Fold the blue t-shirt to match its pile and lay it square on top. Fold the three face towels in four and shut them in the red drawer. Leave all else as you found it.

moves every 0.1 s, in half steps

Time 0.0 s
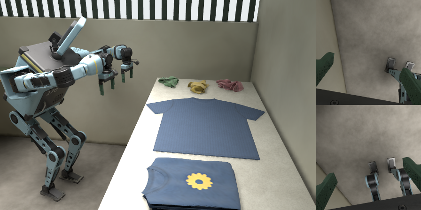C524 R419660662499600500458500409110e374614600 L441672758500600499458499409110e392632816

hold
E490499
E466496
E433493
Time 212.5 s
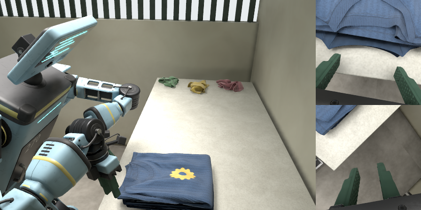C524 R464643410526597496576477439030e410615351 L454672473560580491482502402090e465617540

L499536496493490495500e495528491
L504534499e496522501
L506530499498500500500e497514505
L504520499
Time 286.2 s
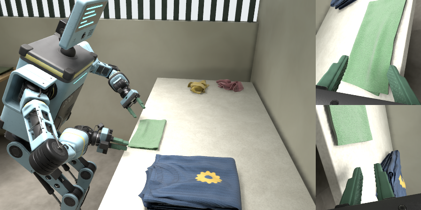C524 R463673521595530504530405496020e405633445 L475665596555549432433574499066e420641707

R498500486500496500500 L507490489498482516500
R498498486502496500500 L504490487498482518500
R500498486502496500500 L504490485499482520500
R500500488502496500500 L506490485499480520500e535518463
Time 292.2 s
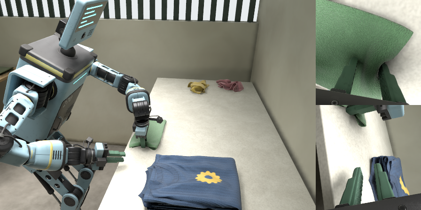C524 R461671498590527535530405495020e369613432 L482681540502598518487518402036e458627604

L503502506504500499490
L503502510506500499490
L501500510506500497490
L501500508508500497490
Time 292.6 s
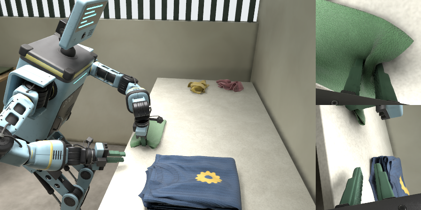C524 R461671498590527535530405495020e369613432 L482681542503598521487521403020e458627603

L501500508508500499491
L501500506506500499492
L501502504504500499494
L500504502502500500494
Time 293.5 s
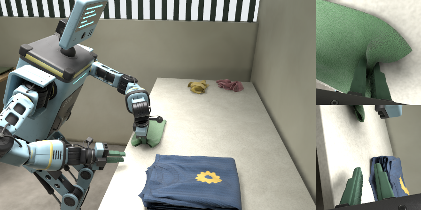C524 R461671498590527535530405495020e369613432 L482681543504596526488526404009e458626602

L498498502494500501500
L499488504490500501500e516494526
L501480510486500504500e522488539
L502472512482500504500e526480545
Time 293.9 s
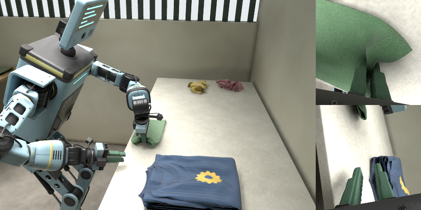C524 R461671498590527535530405495020e369613432 L482678544503598520487520403009e460625607

L502470516478500505500e526486557
L502468518476500503500
L503468522476500503500
L501470522476500505500
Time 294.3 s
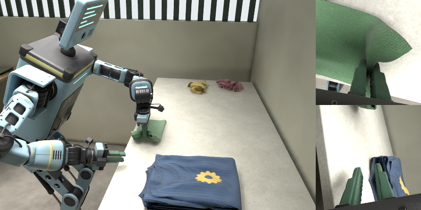C524 R461671498590527535530405495020e369613432 L483671548501600503487504401008e465624621

L503476520478500505500
L503480520482500502500
L502486516484500502500
L502490514488500502500
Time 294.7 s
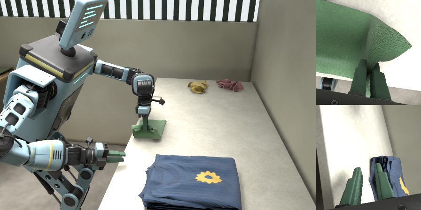C524 R461671498590527535530405495020e369613432 L483667552499600491487491401008e467626632

hold
L500498502498500500500
hold
hold
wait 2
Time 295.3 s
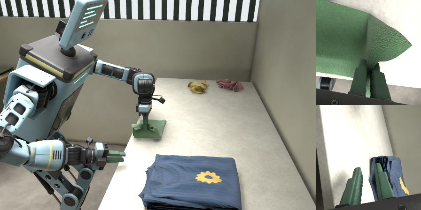C524 R461671498590527535530405495020e369613432 L484666554499599487487487402008e467626634

hold
L501496508494500501500
L502490516490500503500
L503488520486502504500
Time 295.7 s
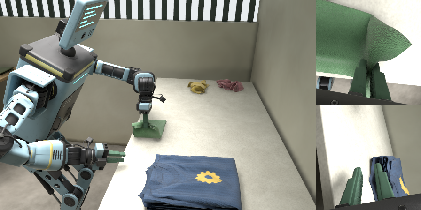C524 R461671498590527535530405495020e369613432 L484664556498598482487482402008e467627637

L503490522486502502500
L504490526484500502500
L504490530480500505500
L505492534478500505500
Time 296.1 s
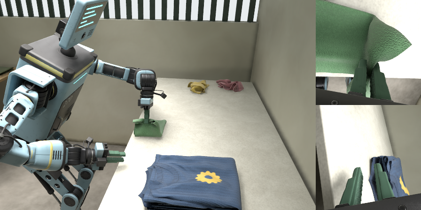C524 R461671498590527535530405495020e369613432 L485662562496595469487469406008e465630647

L505496538476500503500
L505500540474500504500
L506504542472500504500
L506508542473500506500
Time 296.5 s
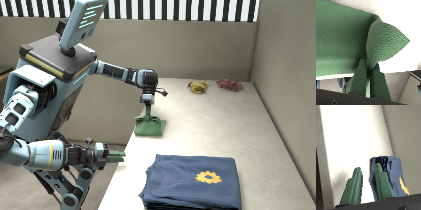C524 R461671498590527535530405495020e369613432 L486662571494587451489451414008e460636662

L504510542473500506500
L503512538474500504500e462522562
L505514536474500504500
L504516532476502503500
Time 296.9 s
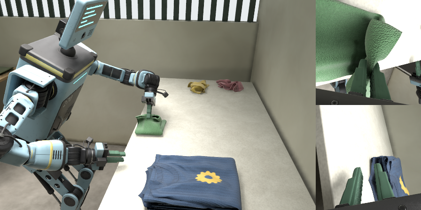C524 R461671498590527535530405495020e369613432 L487664578492578437490437423008e452641675

L504516530480502503500
L503514524482500504500
L503514520484500504500
L502514518486500502500
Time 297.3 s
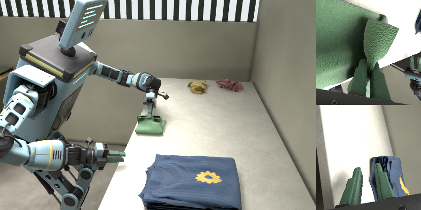C524 R461671498590527535530405495020e369613432 L488668584490567427491426433008e446645682

L502512516490500501500
L501506510494500501500
hold
hold
hold
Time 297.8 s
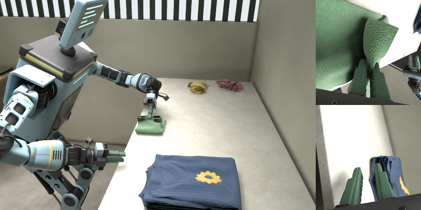C524 R461671498590527535530405495020e369613432 L488669586490565424492424436008e443646684

hold
L501504504498500500500
L501508508496500501500
L502510514494500501500
L502510516494500501500
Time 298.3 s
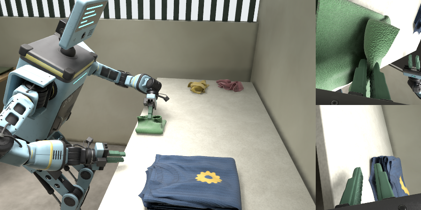C524 R461671498590527535530405495020e369613432 L488670588490563423492422438008e442647685

L502512518494500501500
L502514516494500501500
L502510514494500501500
L501506510
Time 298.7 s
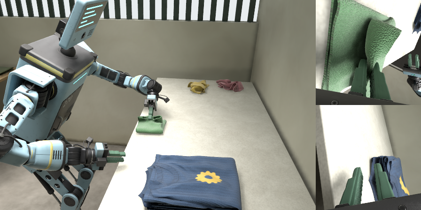C524 R461671498590527535530405495020e369613432 L489673591490560421492420441008e439649687

L501504506
hold
hold
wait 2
L500496502498500500521
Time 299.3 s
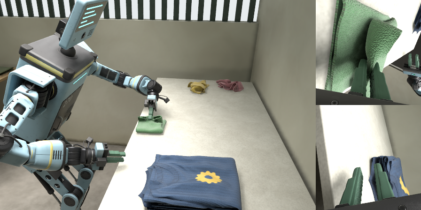C524 R461671498590527535530405495020e369613432 L489673592490559420492419441008e439649687

L500494502
L501494504
L501494504
hold
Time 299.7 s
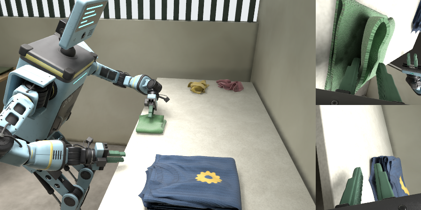C524 R461671498590527535530405495020e369613432 L489672593490559420492419442029e438648688

hold
hold
hold
hold
L501500508
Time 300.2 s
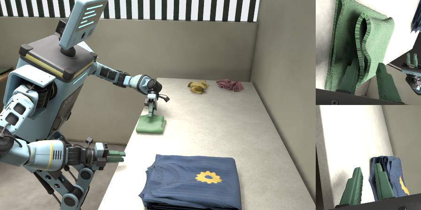C524 R461671498590527535530405495020e369613432 L489672593490558420492419442029e438648688

L502500518
L504502526
L504504532
L505502538
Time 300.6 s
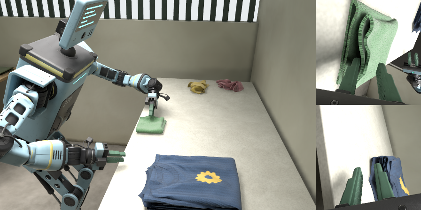C524 R461671498590527535530405495020e369613432 L490672599490558420492419442029e437647690

L506502542
L506500544
L506500544502500502500
L505500540
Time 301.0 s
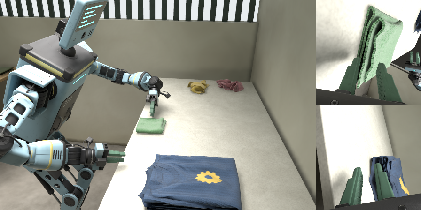C524 R461671498590527535530405495020e369613432 L491672608490559420493419441029e434645694

L505498534
L504498528
L503500522
hold
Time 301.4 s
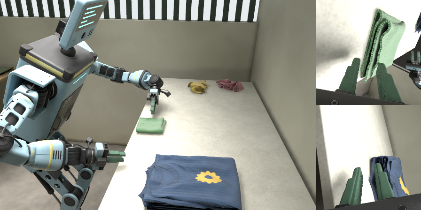C524 R461671498590527535530405495020e369613432 L492672614490559420493419441029e432644697

L500500502
hold
hold
R510492513501498504526 L501496504
R517484524501498510500 L501494508
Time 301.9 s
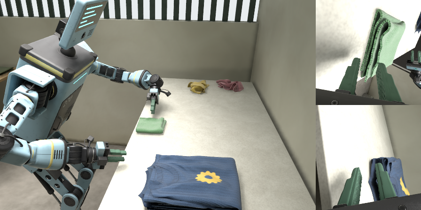C524 R462671499589528535531405495024e370613432 L492671614489559420493419441029e432644697

R520482532504498512500 L503492510
R521482533504498512500 L501492510
R523480535502498514500 L501490510
R523478537502498516500 L501490510
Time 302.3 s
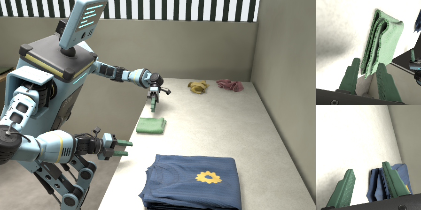C524 R468666507585537537542409494046e376613432 L492669616489559420492419441029e432643698

R524478541504496518500 L501488510
R526480545504496518500e560484508 L502488512
R527480549505498520500 L502488514e499486510
R527482553505498522500 L502486514
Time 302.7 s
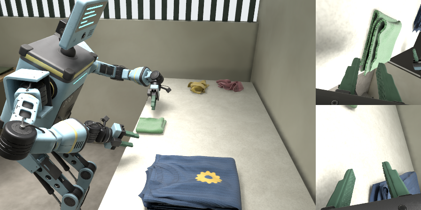C524 R473661517579547541554416492046e388610434 L493667619489559420493419441029e432641700

R526490557505496524500 L502484516
R527496561504498526500 L504482516502502498500
R527500565498504529500 L504482518505504491500
R527504567492508529500e611450561 L505482520510504484500
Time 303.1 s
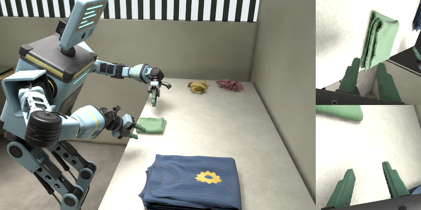C524 R479661531568561540569428492046e407603440 L493663622491562422488421439029e432638701

R526506569488510532500 L505482520514504482500
R524508571489510534500 L505480520514506482500
R520510574489510536500 L503482520514506482500
R520508574489510536500 L505480520514506482500
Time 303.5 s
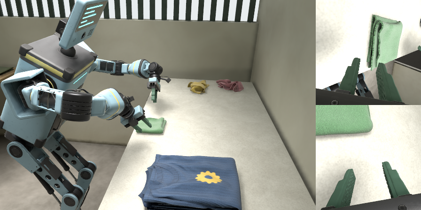C524 R484662544555578531583445492046e430592459 L494659626496569428477429433029e431634704

R520506574489510534500 L505478520512506482500
R518506570489510534500e559468603 L505478520512506482500
R515506567489510534500 L505478520514504482500
R512506561488510532500 L505476520514504482500
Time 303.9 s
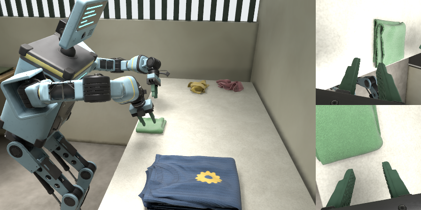C524 R488664560535591520594466489046e443586481 L495654630503576435465440428029e430630706

R510508555490508530500 L505478520512506484500
R507508550490508528500 L504480518512506484500
R508508543491506523500 L504480518512508484500
R507510539492502517500 L502480518512510484500
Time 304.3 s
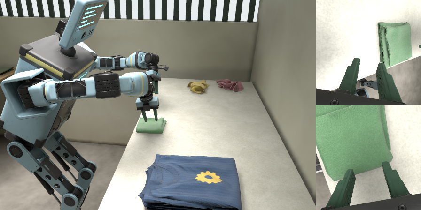C524 R490666572515598510598487485046e449589497 L496649635510582443453454425029e429626708

R507518533492500513500 L502482518512510484500
R506524529491500509500 L502484516514512484500
R506526525493500509500 L502484516512512486500
R505526522495500509500e506518544 L502486514511510488500
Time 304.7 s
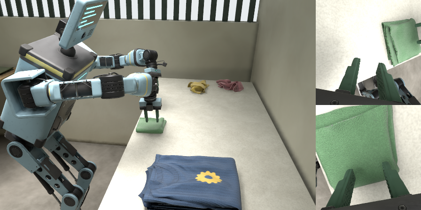C524 R491671578506600505599494486046e452594509 L496646638516585450442467425029e429624709

R505526520495500507500 L502486514511508488500
R504526518495500505500 L502488512511508490500
R504526516495500507500 L502488512509508491500
R504522514495500507500 L501490510507506491500
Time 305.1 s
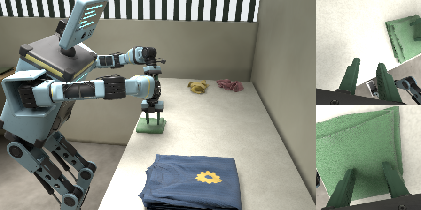C524 R492676582501600501599499486046e452598517 L496643641519587455436477427029e429622709

R501512508 L501492506505504493500
hold
L500500500
hold
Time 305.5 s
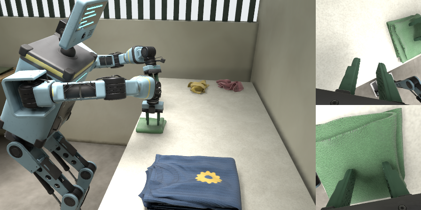C524 R492677582500600500599500487046e452600519 L496642641521588456434479428029e429621710

hold
hold
R500502500
R500504500
R500504500
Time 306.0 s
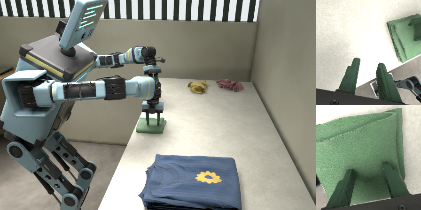C524 R492678582500600500599500486046e452600519 L496643641520588456434479427029e429621710

hold
hold
R500502500
R500504500
hold
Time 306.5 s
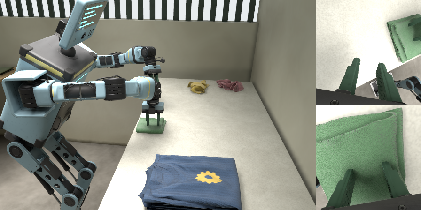C524 R492678582500600500599500486046e452600519 L496643641520588456434479427029e429621710

hold
hold
R500502500
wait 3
R500502500
hold
R500502500
hold
hold
R500502500
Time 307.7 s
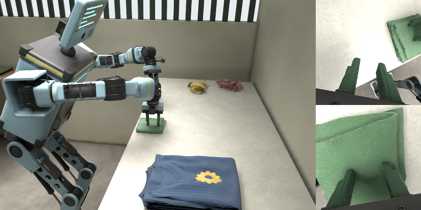C524 R492679582500600500599500486046e452601520 L496643641520588456434479427029e429621710

R500504500
hold
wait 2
R500502500
R500504500
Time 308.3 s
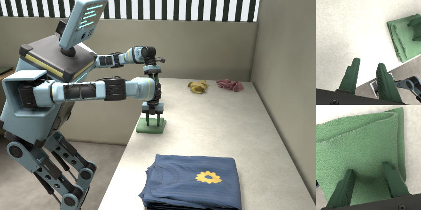C524 R492679582500600500599500486046e452601520 L496643641520588456434479427029e429621710

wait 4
R500504500
hold
hold
hold
R495502495
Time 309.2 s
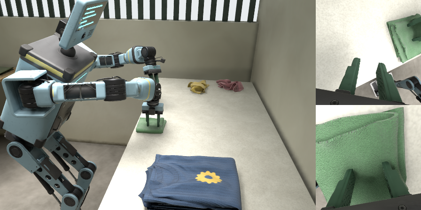C524 R492680582501600500599499486046e452601520 L496643641520588456434479427029e429621710

R490502489
R488504484
R483504482
R481502478
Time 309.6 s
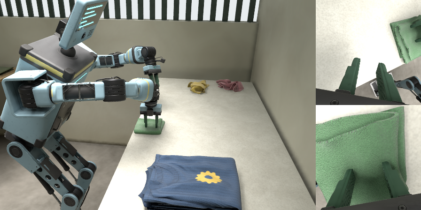C524 R489680579501600500599499486046e452600516 L496643641521588456434479428029e429621710

R479502477e498484472
R478502473
R474504469
R473504467
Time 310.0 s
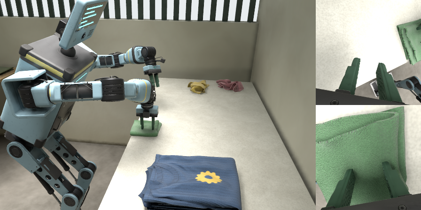C524 R484680574501600500599499486046e452597509 L496643641520588456434479428029e429621710

R471502468
R471502468
R473504467
R476504471
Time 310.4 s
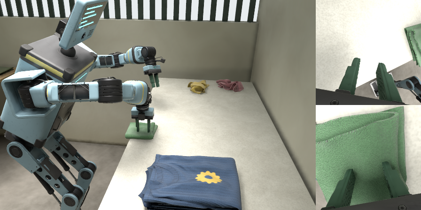C524 R478680567501600500599499486046e451595501 L496643641521587456434479428029e429621710

R478502473e495490476
R481502476e496490482
R481504480e496494484
R484504484e496496484
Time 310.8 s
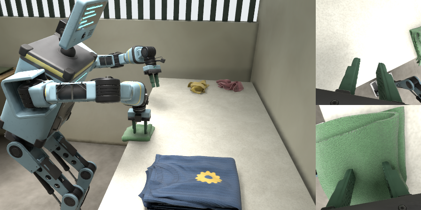C524 R475679563501600500599499486046e450593496 L496642641521587456434479427029e429621710

R488504486e496496486
R492504489
R497502494
hold
